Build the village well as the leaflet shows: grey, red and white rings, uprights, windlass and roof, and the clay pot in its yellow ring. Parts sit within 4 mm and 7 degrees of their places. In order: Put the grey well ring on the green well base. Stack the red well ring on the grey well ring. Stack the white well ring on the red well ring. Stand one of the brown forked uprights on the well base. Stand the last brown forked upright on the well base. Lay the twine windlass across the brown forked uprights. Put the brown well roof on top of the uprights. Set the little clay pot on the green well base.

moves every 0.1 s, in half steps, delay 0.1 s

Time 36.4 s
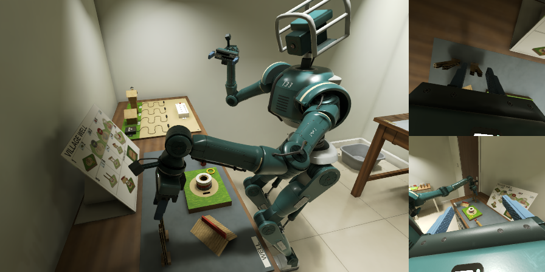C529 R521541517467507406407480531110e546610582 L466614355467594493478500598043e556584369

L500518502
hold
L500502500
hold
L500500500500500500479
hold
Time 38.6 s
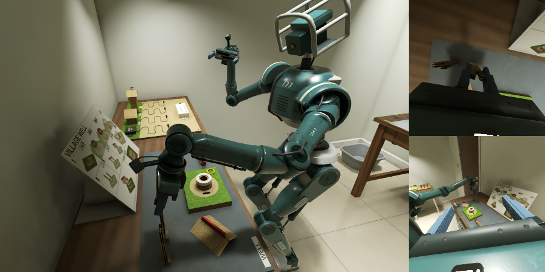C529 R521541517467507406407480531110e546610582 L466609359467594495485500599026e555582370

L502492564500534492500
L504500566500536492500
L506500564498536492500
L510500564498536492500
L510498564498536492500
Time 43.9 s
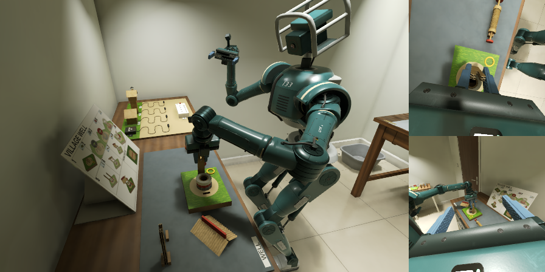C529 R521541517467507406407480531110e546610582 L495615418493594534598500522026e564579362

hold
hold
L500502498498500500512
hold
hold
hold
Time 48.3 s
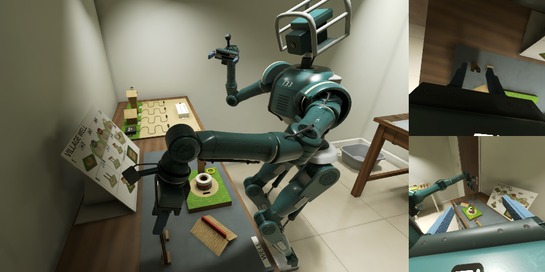C529 R521541517467507406407480531110e547610582 L470602338466594493478499598044e558568366

L498538500
L500552500498502500500
L500554500
L502546500
L500530500
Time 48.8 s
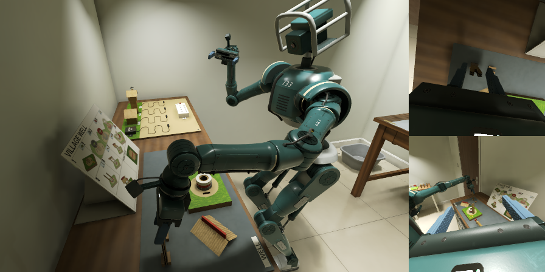C529 R521541517467507406407480531110e547610582 L470614338466594493480500598044e560574365

L500516500
L500506500
L500502500
hold
L500500500500500500478
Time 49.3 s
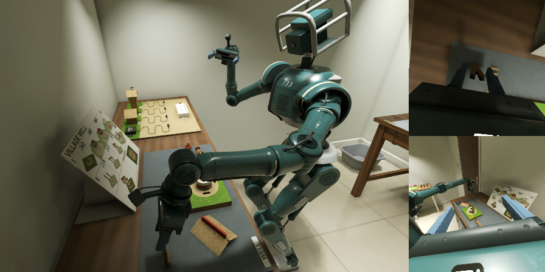C529 R521541517467507406407480531110e547610582 L470617338466594493480500598044e560575365

hold
L500500500
hold
hold
hold
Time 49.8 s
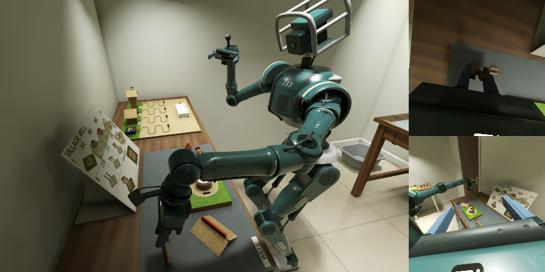C529 R521541517467507406407480531110e547610582 L470617338466594493480500598026e560574365

L500500500500500500495
hold
hold
hold
hold
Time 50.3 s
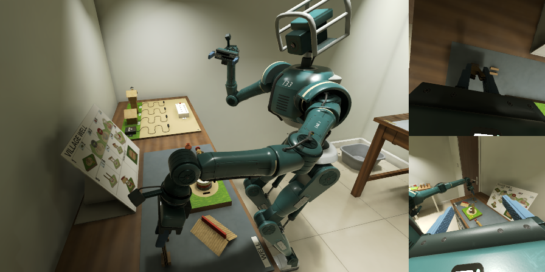C529 R521541517467507406407480531110e547610582 L470617338466594493480500598026e560574365

L500492500
L500482502
L502472506500502500500
L506468512500508500500
L515472523498518504500
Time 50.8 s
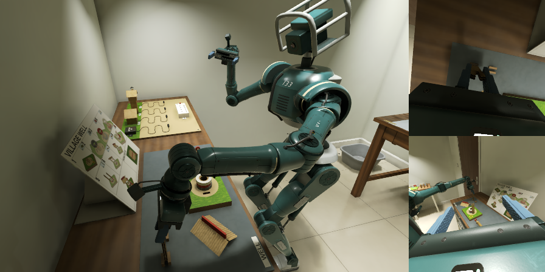C529 R521541517467507406407480531110e547610582 L470612340466594494482500598026e561573364

L519480533498530506500
L523488537498536508500
L521490539498536508500
L521492541498536508500
L521492541498538508500
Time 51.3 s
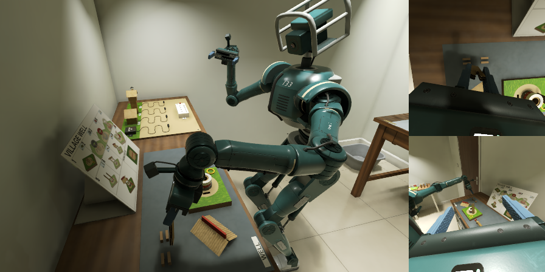C529 R521541517467507406407480531110e547610582 L476608350459591503512502599026e572574357

L523494539500538508500
L523492539500536508500
L523494541500536508500
L523494541502536508500
L523496541502538508500
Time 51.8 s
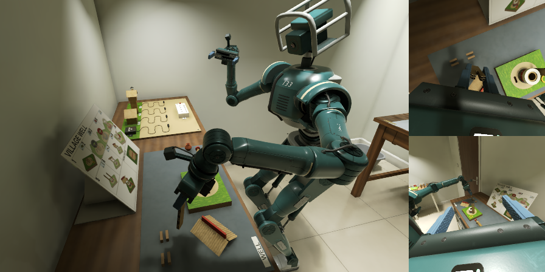C529 R521541517467507406407480531110e547610582 L483607360455588518544505589026e582574354

L523496539502536508500
L523496541504536508500
L525492541504536508500
L525494541504538506500
L525496541504538506500
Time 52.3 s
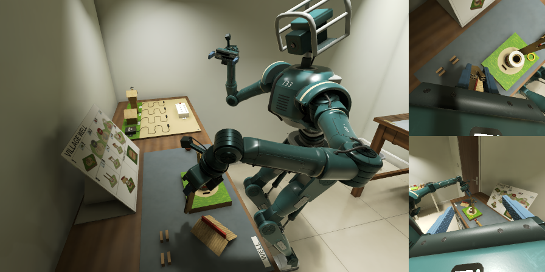C529 R521541517467507406407480531110e547610582 L490605371458584535572507570026e587574352

L526496543504536506500
L527496541504536506500
L527496541506536506500
L527498541508536506500
L529500541508536506500
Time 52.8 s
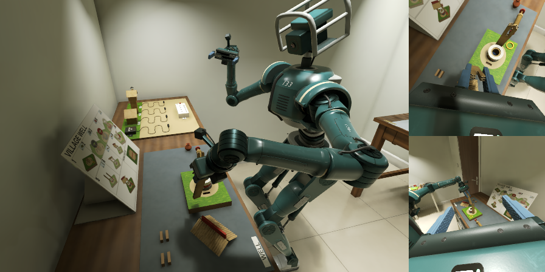C529 R521541517467507406407480531110e547610582 L497604382468579552590508542026e589575352

L527504541506536506500
L525514537504526504500
L519522529502514500500
L513524516
L504520504
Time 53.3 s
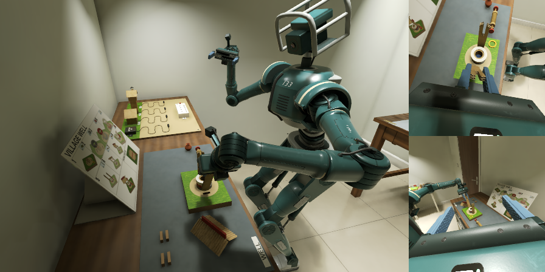C529 R521541517467507406407480531110e547610582 L503608390477576560597510524026e591576351

hold
L500504498
hold
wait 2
L500504502500502502500
L500506504
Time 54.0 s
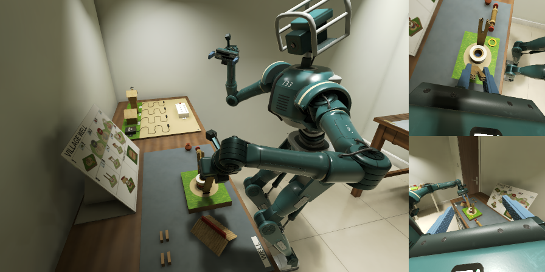C529 R521541517467507406407480531110e547610582 L503610390477576560597510524026e591576351

L502508504
L502508502502500500500
L502510500
L500510500
L500508500
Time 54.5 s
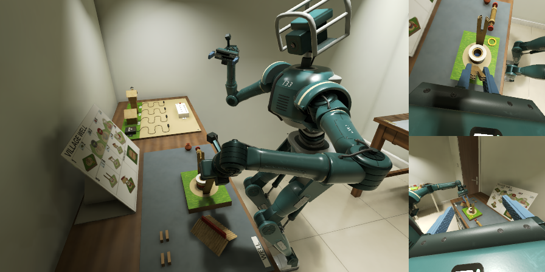C529 R521541517467507406407480531110e547610582 L504612391477576561597510524026e592576351

L500506500
L504504498
L506502498
L506502498496500500500
L504500502492502498500
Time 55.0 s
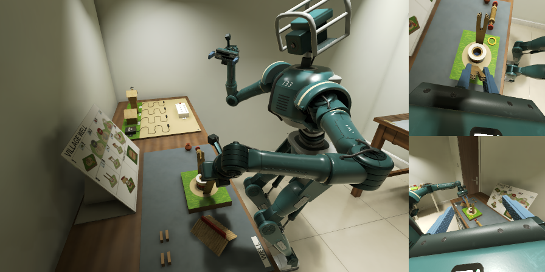C529 R521541517467507406407480531110e547610582 L504613391476576561596511524026e593576351

L500500506486502493500
L495500514480502489500
L493502518477502485500
L491504520477502485500
L489506520479502485500e448502514
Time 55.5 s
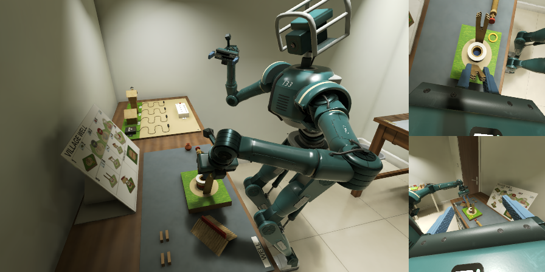C529 R521541517467507406407480531110e547610582 L503613394484587546598507521026e585577353

L489508520479500485500e452496514
L489510518484500487500
L491510514490500490500
L494510510496500494500
L498508506
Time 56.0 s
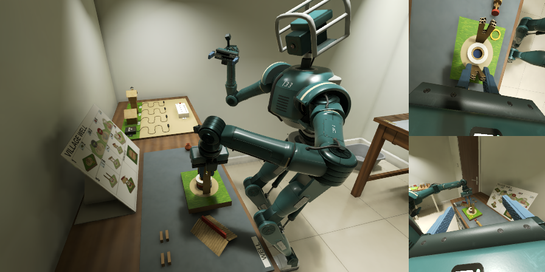C529 R521541517467507406407480531110e546610582 L500615397493594533598500520026e575577356

hold
hold
hold
L500504502502502500512
hold
hold
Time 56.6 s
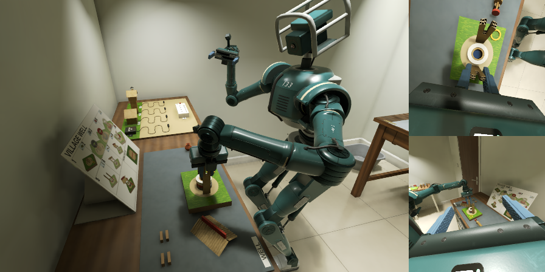C529 R521541517467507406407480531110e546610582 L500615398493594533598500520034e575577356

hold
L498496500
L498488500
L500476502
L500456502
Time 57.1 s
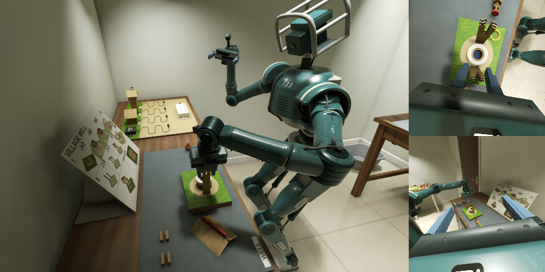C529 R521541517467507406407480531110e546610582 L500614398493594534598500520038e575577356

L500438504
L497430524496498504500
L494436550492498506500
L491464576488498508500
L487498593486498510500
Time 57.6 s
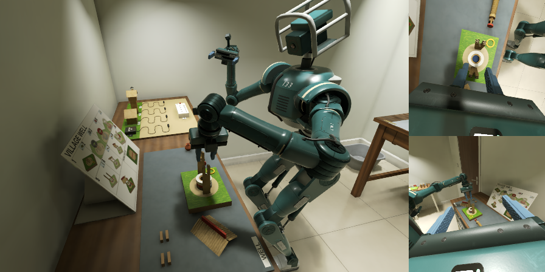C529 R521541517467507406407480531110e546610582 L500598405490595530598504520038e569573359

L487522599484498513500
L487530599484496513500
L487532595484496513500
L487534595486498510500
L489536594486498510500
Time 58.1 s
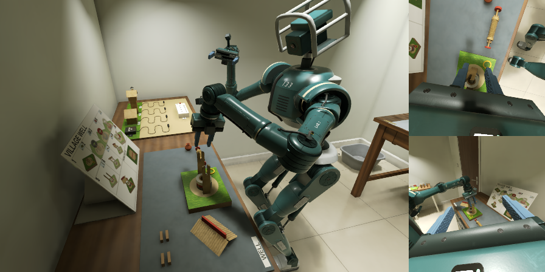C529 R521541517467507406407480531110e546610582 L497604430478596515596518522038e555575369

L489542592484498511500e442506556
L489550586484498513500e444508562
L491558576486498512500
L494564554488498508500
L495562532492498506500
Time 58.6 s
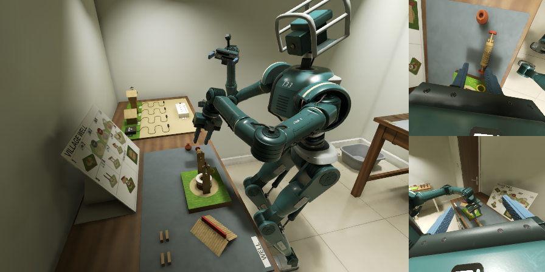C529 R521541517467507406407480531110e546610582 L495618453468595502593531520038e542578384

L499550516496500504500
L500532506
L500514500
hold
hold
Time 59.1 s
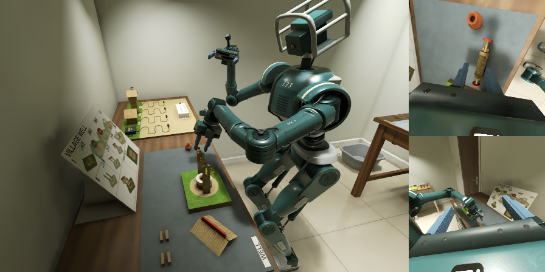C529 R521541517467507406407480531110e546610582 L494627456466594500592534520038e541582386

hold
hold
L500510500
L498524500
L498538498
L500544498
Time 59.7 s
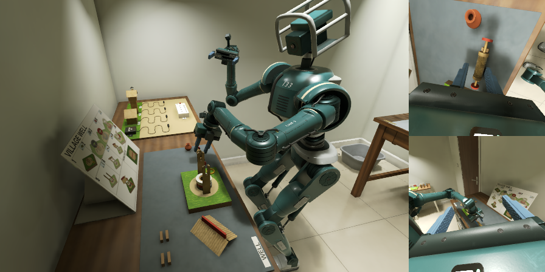C529 R521541517467507406407480531110e546610582 L494631456466594500592534520038e541584386

L500538500
L500522500
L500510500
hold
hold
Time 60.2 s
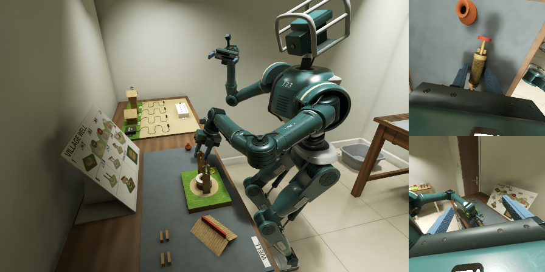C529 R521541517467507406407480531110e546610582 L494637456466594500592534520038e542587386

L500500500500500500481
hold
hold
hold
hold
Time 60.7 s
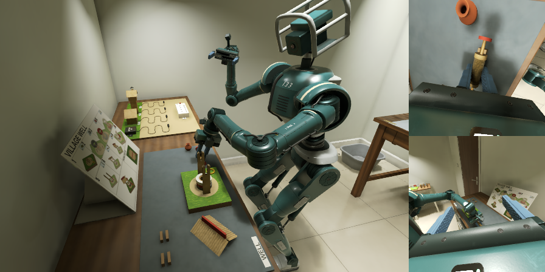C529 R521541517467507406407480531110e546610582 L494637456466594500592534520022e542587386

hold
L500490500500500500496
L500476500
L500454500
L500436498
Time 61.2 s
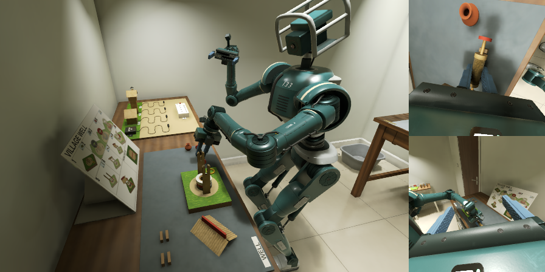C529 R521541517467507406407480531110e546610582 L494634456466594500592534520022e542586386

L500414490
L501400482
L503396468
L504402454
L506416434
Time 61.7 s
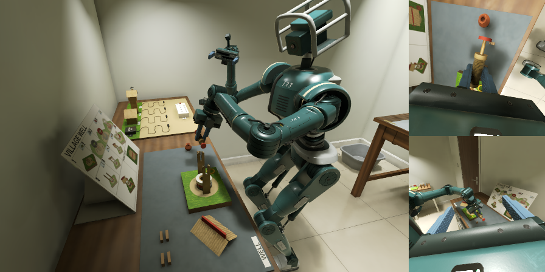C529 R521541517467507406407480531110e546610582 L494607449466594500592534520022e543573381

L507436416
L508460400
L510478392
L510488392
L510492392
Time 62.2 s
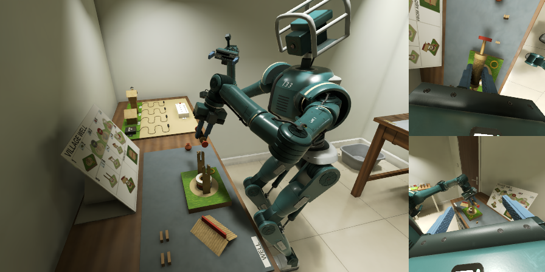C529 R521541517467507406407480531110e546610582 L496596423466594500592534519022e558570366

L509500402
L507510418
L504518450
L501522480
L500516496
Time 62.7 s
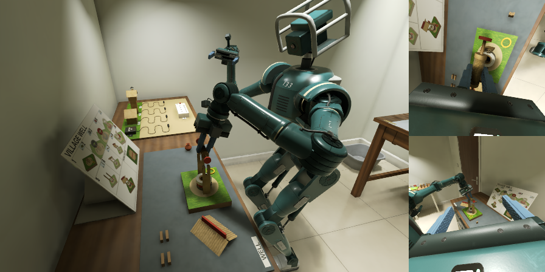C529 R521541517467507406407480531110e546610582 L497599406466594500592534520022e570571358

hold
hold
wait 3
L500506502
L500514502
L500520500
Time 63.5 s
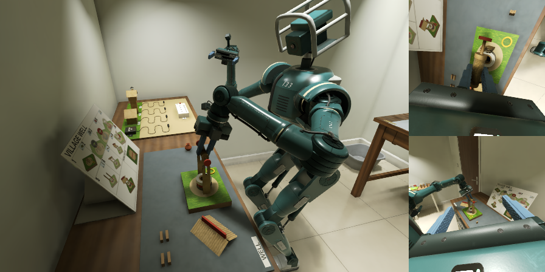C529 R521541517467507406407480531110e546610582 L497601406466594500592534520022e571572358

L500522498
L500526500
L500532500
L500540500e512504494
L502542498
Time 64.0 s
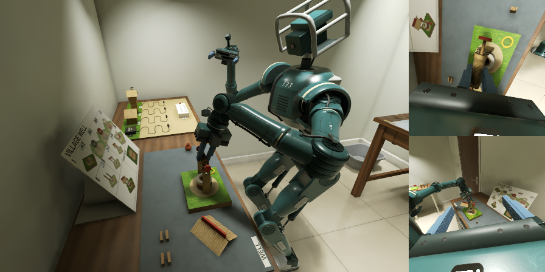C529 R521541517467507406407480531110e546610582 L497608406466594500592533520022e572574357

L500534498
L500524500
L500514500
hold
L500500500
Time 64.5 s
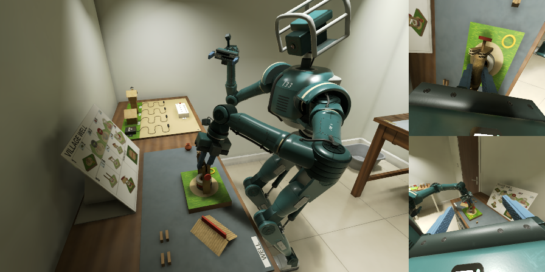C529 R521541517467507406407480531110e546610582 L497615406466594500592534520022e573575357

hold
hold
hold
L500500500500500500513
hold
hold
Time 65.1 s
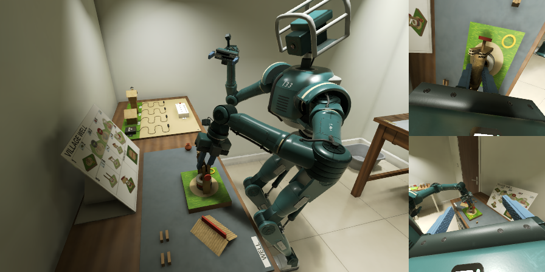C529 R521541517467507406407480531110e546610582 L497615406466594500592533520033e573575357

hold
hold
L500494500
L500484500
L500464500
